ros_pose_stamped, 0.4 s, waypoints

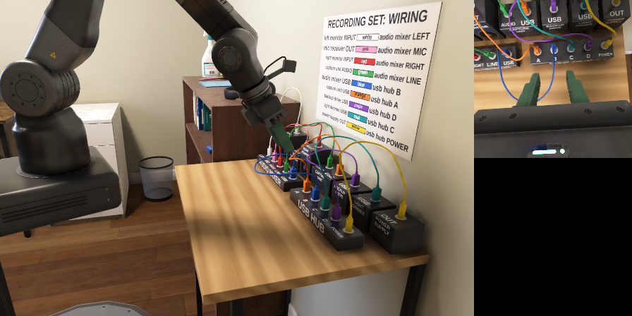R 490 -306 939, 48 -16 -86, -32 -95 0, 40. Base. Camera 19 -835 1153, 52 79 -34, 84 -55 0
pose: {position: {x: 0.4895, y: -0.3060, z: 0.9391}, orientation: {x: 0.952, y: -0.157, z: 0.259, w: 0.043}}
gripper: {position: 0.0397}
base: {forward: 0.0000, left: 0.0000, turn_left: 0.000}

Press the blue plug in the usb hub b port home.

pose: {position: {x: 0.4034, y: -0.2564, z: 0.9831}, orientation: {x: 0.949, y: -0.158, z: 0.270, w: 0.044}}
gripper: {position: 0.0399}
base: {forward: 0.0000, left: -0.0002, turn_left: 0.000}
